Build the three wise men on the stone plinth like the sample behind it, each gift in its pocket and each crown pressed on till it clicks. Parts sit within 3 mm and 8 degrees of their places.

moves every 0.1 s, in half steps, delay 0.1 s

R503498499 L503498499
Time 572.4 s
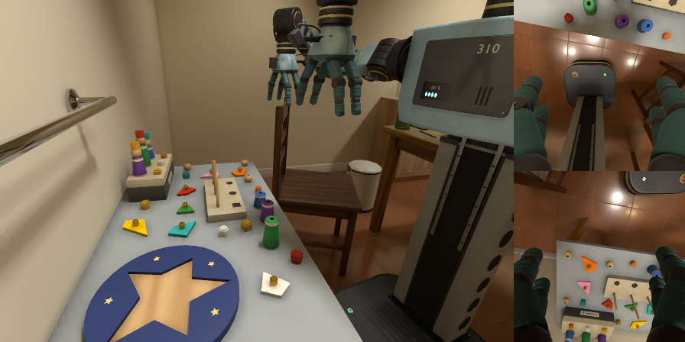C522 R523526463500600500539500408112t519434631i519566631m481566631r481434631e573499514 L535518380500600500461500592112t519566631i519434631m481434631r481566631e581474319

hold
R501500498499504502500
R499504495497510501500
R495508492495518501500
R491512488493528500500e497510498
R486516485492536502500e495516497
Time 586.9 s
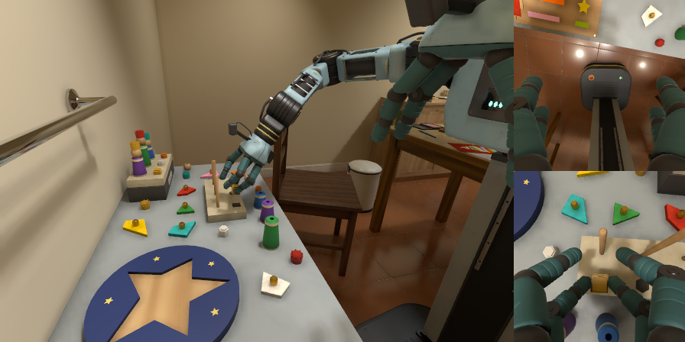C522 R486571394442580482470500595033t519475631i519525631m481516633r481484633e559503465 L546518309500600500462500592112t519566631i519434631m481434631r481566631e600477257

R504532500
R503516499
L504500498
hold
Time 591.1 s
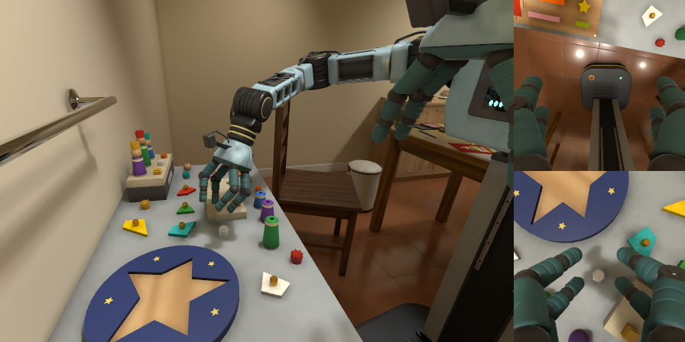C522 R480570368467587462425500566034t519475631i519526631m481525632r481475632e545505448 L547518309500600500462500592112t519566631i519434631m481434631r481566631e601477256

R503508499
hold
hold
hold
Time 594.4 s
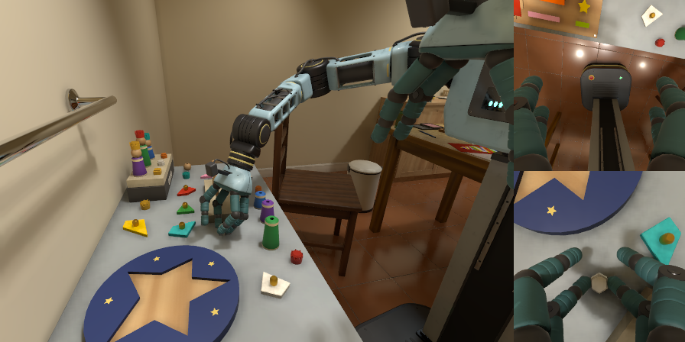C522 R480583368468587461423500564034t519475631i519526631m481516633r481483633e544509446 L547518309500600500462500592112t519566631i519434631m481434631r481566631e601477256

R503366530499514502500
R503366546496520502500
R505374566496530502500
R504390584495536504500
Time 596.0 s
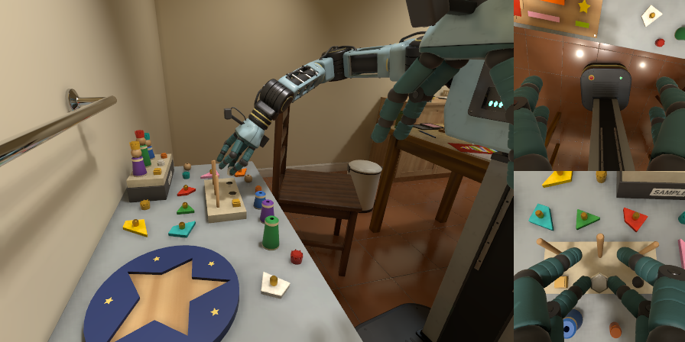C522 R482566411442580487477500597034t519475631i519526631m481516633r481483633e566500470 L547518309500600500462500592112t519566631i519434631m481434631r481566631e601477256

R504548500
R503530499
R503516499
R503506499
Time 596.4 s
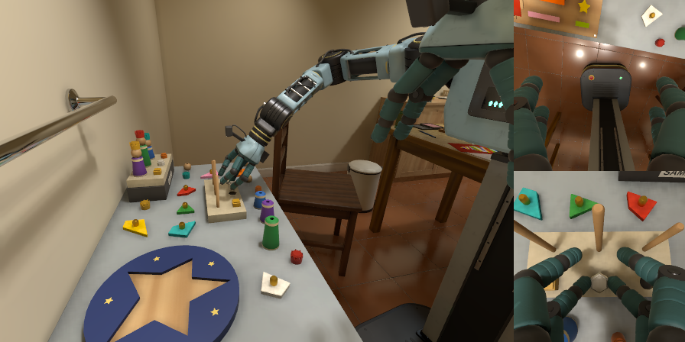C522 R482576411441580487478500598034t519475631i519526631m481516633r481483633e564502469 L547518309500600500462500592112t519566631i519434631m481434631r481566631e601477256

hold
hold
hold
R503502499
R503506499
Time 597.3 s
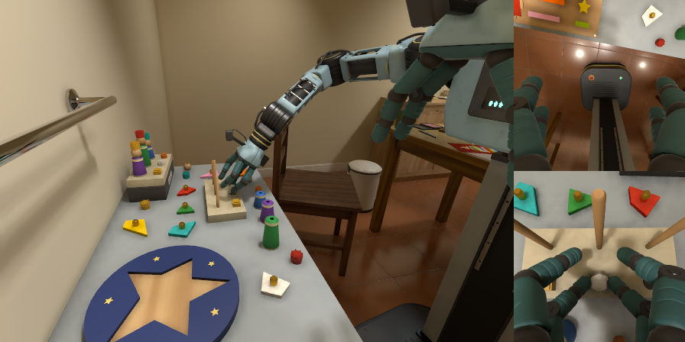C522 R482578411441580487478500597034t519475631i519526631m481516633r481483633e564503468 L547518309500600500462500592112t519566631i519434631m481434631r481566631e601477256

R506502501
R504502500
R501504498
R498504496
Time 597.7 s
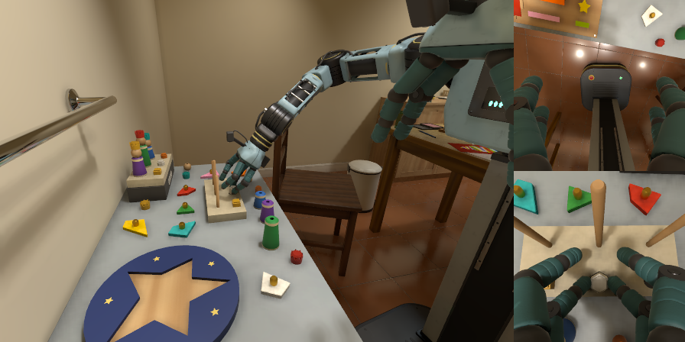C522 R483579411441580487478500597034t519475631i519526631m481516633r481483633e564503468 L547518309500600500462500592112t519566631i519434631m481434631r481566631e601477256

hold
hold
hold
hold
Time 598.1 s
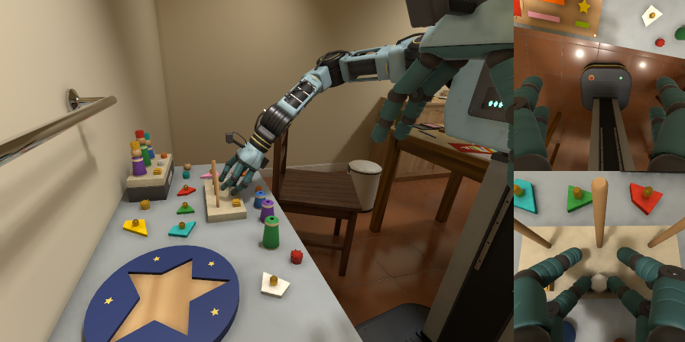C522 R482579411442580487478500597034t519475631i519526631m481516633r481483633e563503468 L547518309500600500462500592112t519566631i519434631m481434631r481566631e601477256

Rm500498499r500502499
Rm500500499r500501500
Rt500498500i500502500m500502500r500498500
R502496501t500496500i500504500m500504500r500496500
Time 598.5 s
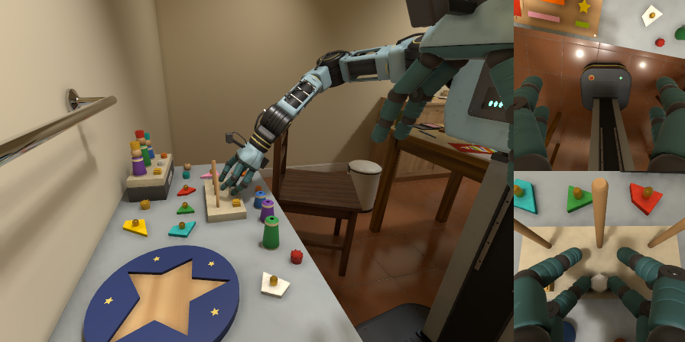C522 R482579411441580487478500597034t519475631i519526631m481517633r481483633e563503468 L547518309500600500462500592112t519566631i519434631m481434631r481566631e601477256

R504478500t500499500i500501500
R508460502500498500500t500502500i500499500m500505499r500494499
R527454514500492496500m500508499r500492499
R550462529502486492500i500498500m500506499r500494499
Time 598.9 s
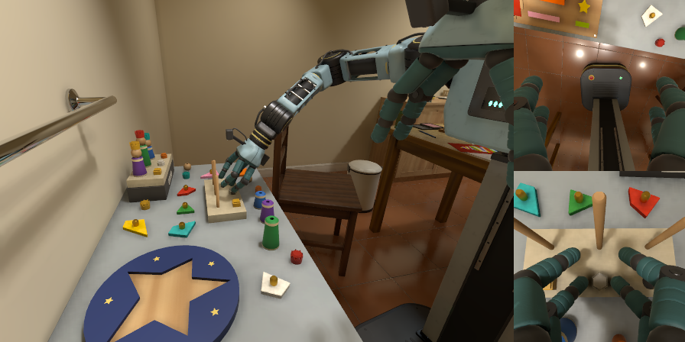C522 R482576411442580487477500597037t519474631i519527631m481521632r481478633e564503469 L547518309500600500462500592112t519566631i519434631m481434631r481566631e601477256

R572476543504482486500m500503499r500497499
R586488551505478484500r500500499
R582496546505480484500
R570500539505482487500
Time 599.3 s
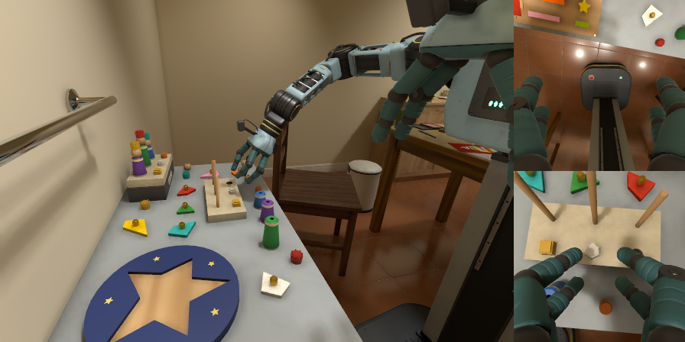C522 R493572418448584483468500595034t519475631i519526631m481526631r481474632e573498474 L547518309500600500462500592112t519566631i519434631m481434631r481566631e601477256

R546500525
hold
hold
R504500500
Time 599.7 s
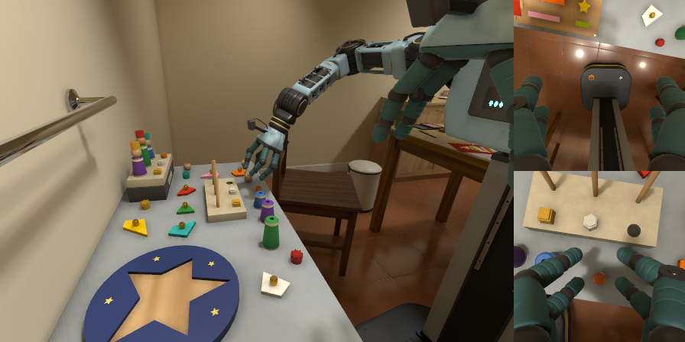C522 R500573421453586481462500593034t519475631i519526631m481525631r481475631e580495477 L547518309500600500462500592112t519566631i519434631m481434631r481566631e601477256

hold
hold
R503518499
R503536499
R503552499
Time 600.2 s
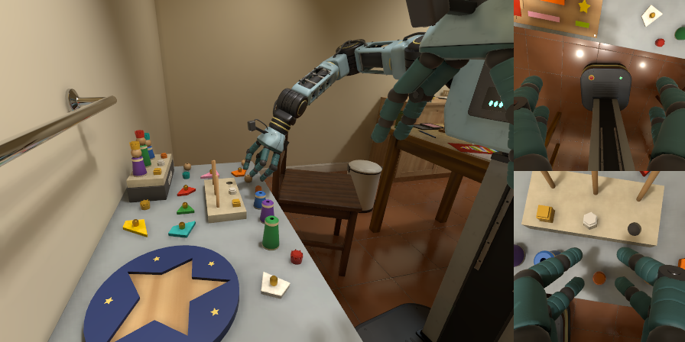C522 R500574422454587481462500593034t519475631i519526631m481525631r481475631e580495477 L547518309500600500462500592112t519566631i519434631m481434631r481566631e600477256

R504554498
R503546499
R504534498
R503520499
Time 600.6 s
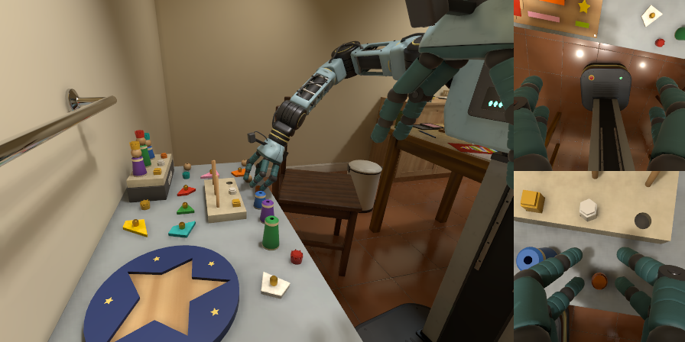C522 R500582422454587481462500592034t519475631i519526631m481525631r481475631e577497476 L547518309500600500462500592112t519566631i519434631m481434631r481566631e601477256

hold
hold
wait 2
Rm500497501r500503501
hold
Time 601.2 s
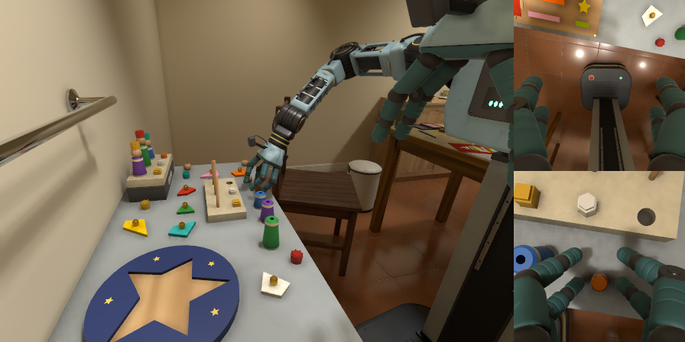C522 R500584422454587481462500593034t519475631i519526631m481525631r481475631e576497475 L547518309500600500462500592112t519566631i519434631m481434631r481566631e601477256

hold
Rm500497501r500503501
hold
Rm500497501r500503501
Rm500496500r500504500
Rm500496500r500505500
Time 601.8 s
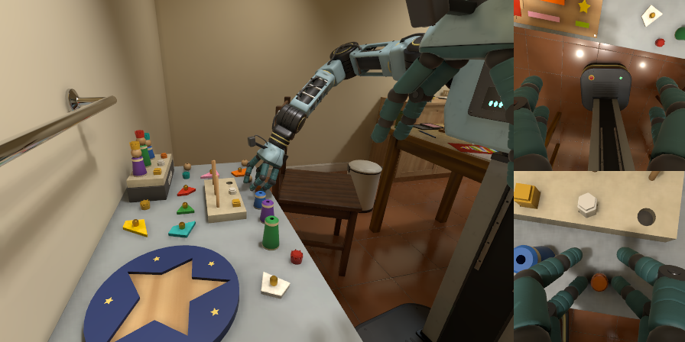C522 R500584422454587481462500593034t519475631i519526631m481521633r481479633e576497475 L547518309500600500462500592112t519566631i519434631m481434631r481566631e601477256

Rm500495499r500505499
Rm500495499r500505499
Rm500495499r500505499
Rr500505499
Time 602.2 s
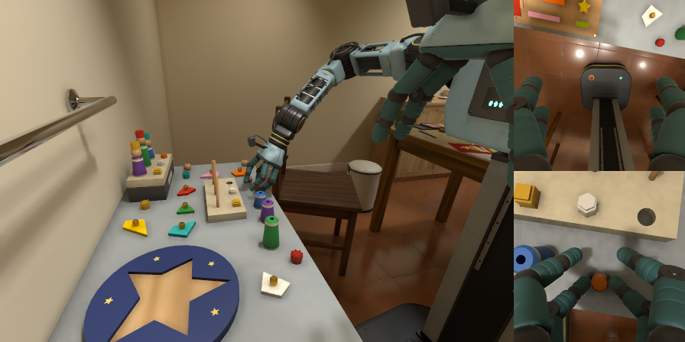C522 R500584422454587481462500593034t519475631i519526631m481518633r481483633e576497475 L547518309500600500462500592112t519566631i519434631m481434631r481566631e601477256

hold
hold
R501476498
R496454500
R475436506498508503500
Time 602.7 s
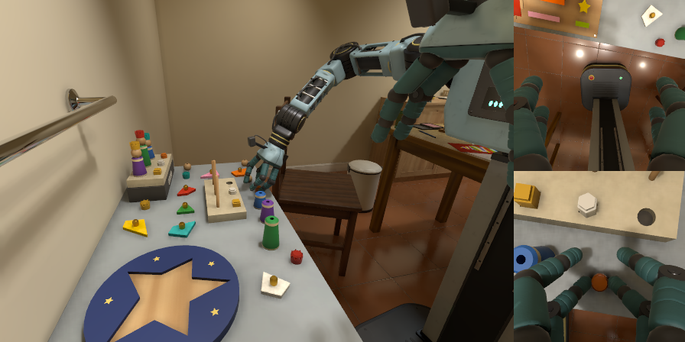C522 R500584422454587481462500593034t519475631i519526631m481517633r481484633e576497475 L547518309500600500462500592112t519566631i519434631m481434631r481566631e601477256

R447432515497518510500
R414442524495530513500
R393456528494538518500
R400476524495536516500
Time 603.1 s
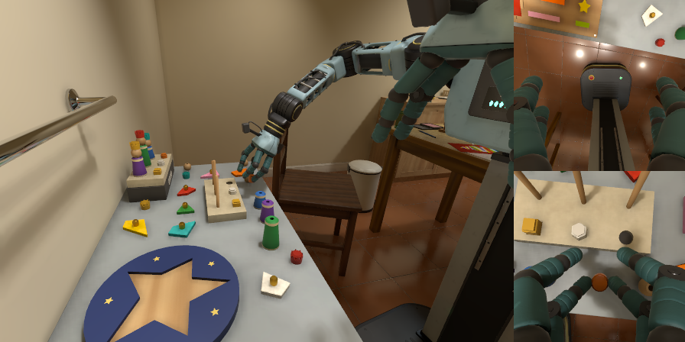C522 R496575423451585483467500594034t519475631i519526631m481517633r481484633e576496476 L547518309500600500462500592112t519566631i519434631m481434631r481566631e601477256

R421496520498528515500
R453512512499518509500
R477524507
R494526503
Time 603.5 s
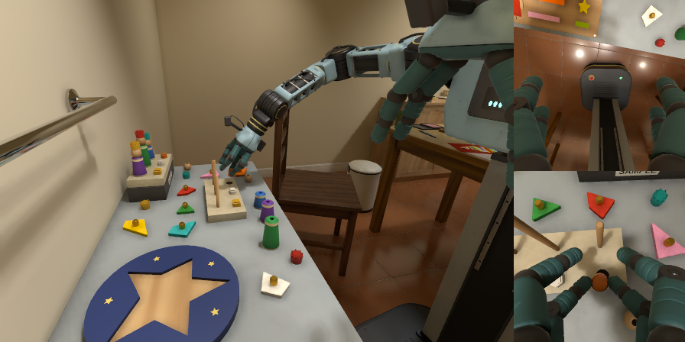C522 R479572427442581491485500599034t519475631i519526631m481517633r481484633e570499473 L547518309500600500462500592112t519566631i519434631m481434631r481566631e601477256

R500522500
R503514499
hold
hold
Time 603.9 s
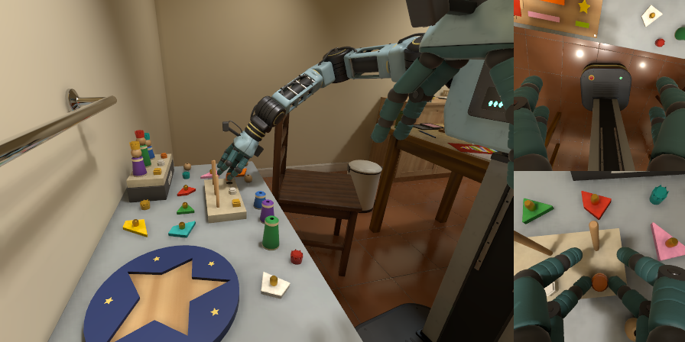C522 R478576428441580492487500599034t519475631i519526631m481517633r481484633e569500472 L547518309500600500462500592112t519566631i519434631m481434631r481566631e601477256

hold
hold
R503504499
R503510499
R503512499
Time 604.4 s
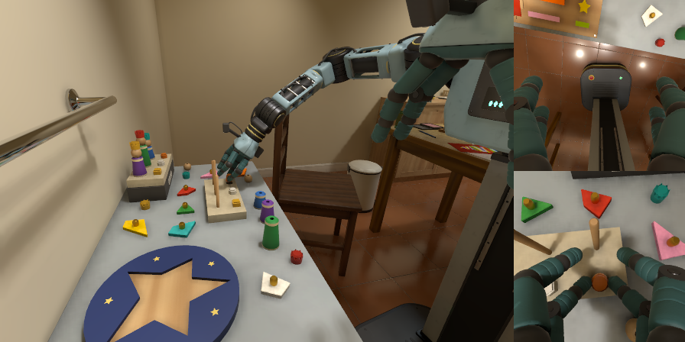C522 R478577428441580492487500599034t519475631i519526631m481517633r481484633e568500472 L547518309500600500462500592112t519566631i519434631m481434631r481566631e601477256

R503510499
R504506500
R506502501
hold
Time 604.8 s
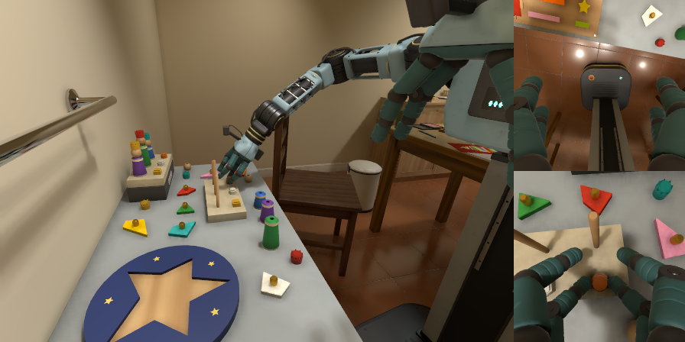C522 R478579428441580492487500599034t519475631i519526631m481517633r481484633e568501471 L547518309500600500462500592112t519566631i519434631m481434631r481566631e601477256

R504500500
R501502498
R498502499
hold
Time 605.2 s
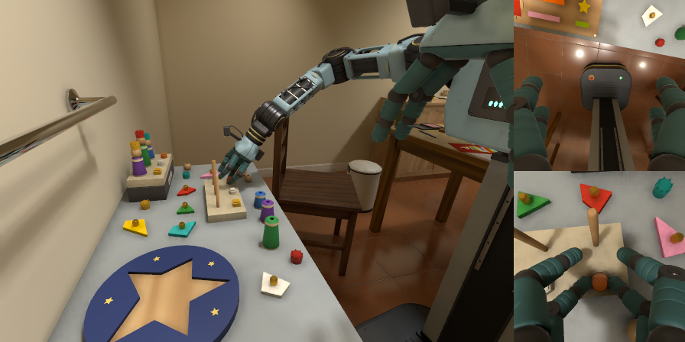C522 R479579428441580492487500599034t519475631i519526631m481517633r481484633e568501471 L547518309500600500462500592112t519566631i519434631m481434631r481566631e601477256

hold
R501498498
hold
hold
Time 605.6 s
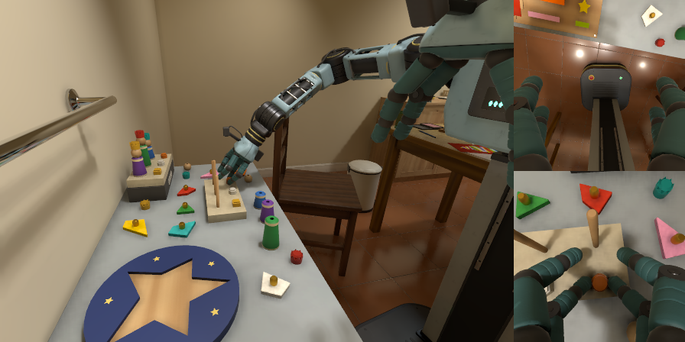C522 R478580428441580492487500599034t519475631i519526631m481517633r481484633e568501471 L547518309500600500462500592112t519566631i519434631m481434631r481566631e601477256

hold
Rm500497499r500503499
Rm500499500r500501500
Rt500499500i500501500m500501500r500499500
Rt500496500i500504500m500503500r500497500
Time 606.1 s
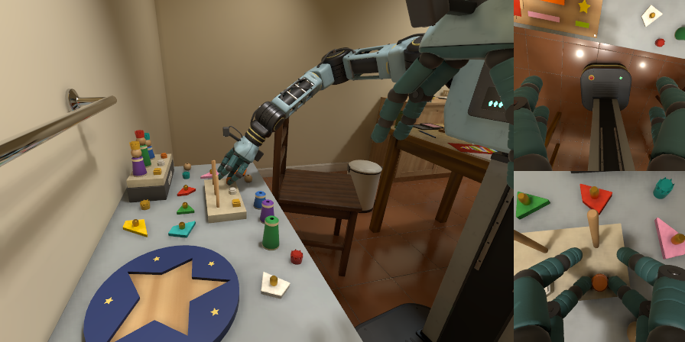C522 R478580428441580492487500599034t519475631i519526631m481517633r481484633e568501471 L547518309500600500462500592112t519566631i519434631m481434631r481566631e601477256

Rt500494500i500506500m500505500r500495500
Rm500514498r500485498
Rt500499500i500501500m500511498r500488498
Rm500507498r500492498
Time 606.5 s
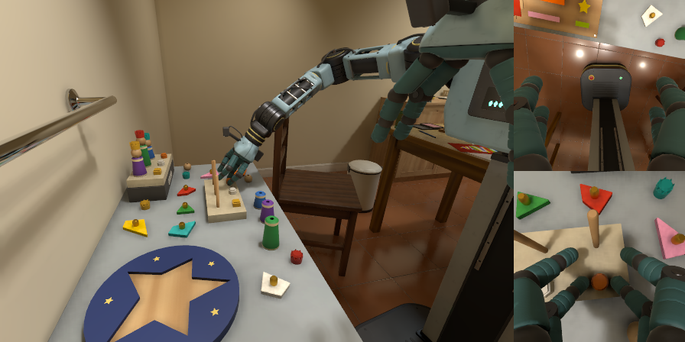C522 R478580428441580492487500599042t519471631i519529631m481521633r481480633e568501471 L547518309500600500462500592112t519566631i519434631m481434631r481566631e601477256

hold
hold
R503494499
R503478499
R506458494500498500500r500501500
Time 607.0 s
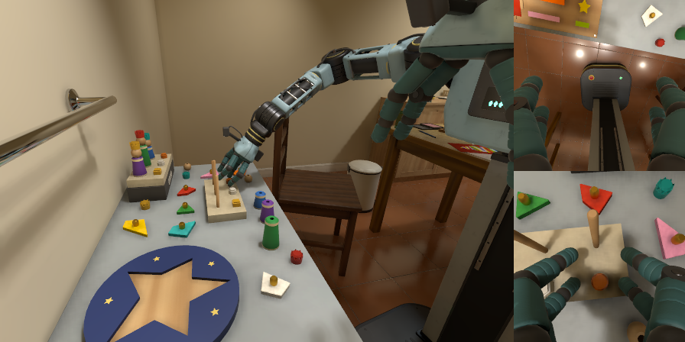C522 R478580428441580492487500599042t519471631i519530631m481529631r481470631e568501471 L547518309500600500462500592112t519566631i519434631m481434631r481566631e601477256

R523446477501490498500
R542446453500482496500
R566456427502472492500
R582468409503464488500
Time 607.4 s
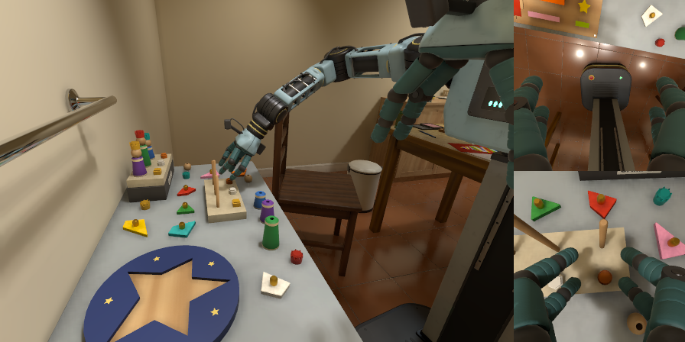C522 R481573425442581490483500599042t519471631i519529631m481529631r481471631e570499473 L547518309500600500462500592112t519566631i519434631m481434631r481566631e601477256

R589478400504462486500
R588486401504462486500
R578492416504466489500
R563494433503474490500
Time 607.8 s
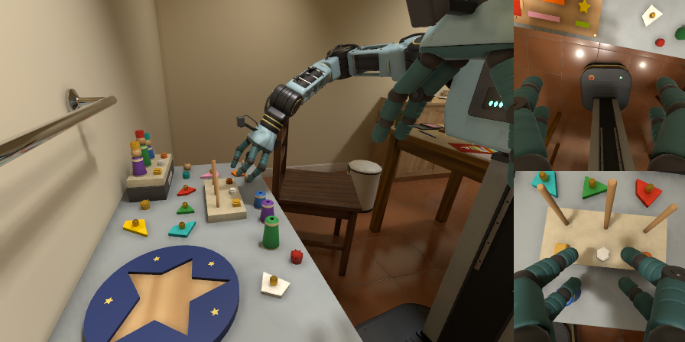C522 R493569411450584482465500594042t519471631i519529631m481529631r481471631e571498473 L547518309500600500462500592112t519566631i519434631m481434631r481566631e601477256

R542498457501482494500
R523498477
hold
hold
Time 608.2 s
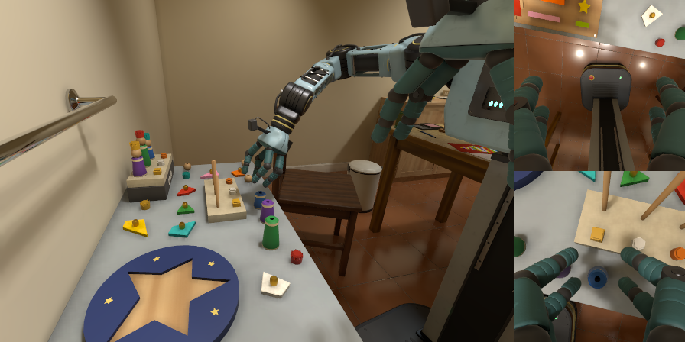C522 R501568402455587477454500589042t519471631i519529631m481529631r481471631e570498473 L547518309500600500462500592112t519566631i519434631m481434631r481566631e600477257

hold
hold
R501518498
R501536498
R501552498
